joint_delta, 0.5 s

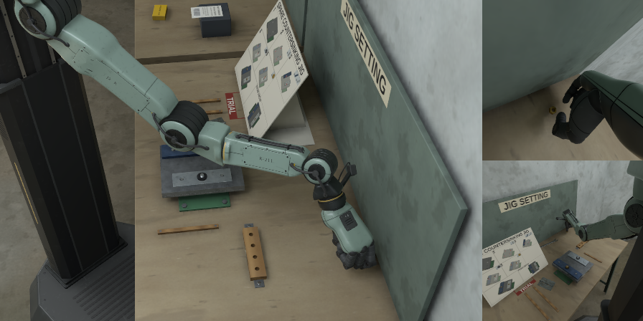R joints -24 45 48 -22 -63 39, 806 263 28, 0 0 -100, 98 -18 0, 13, tips 22 33 128, 23 79 130, 8 52 89, -13 48 80. Torso joints 660. Base. Camera 1232 -551 1223, -50 51 -70, 71 70 0

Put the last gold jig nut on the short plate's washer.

R489527392463564572501t500500500i500499500m500500500r500500500 B500500500
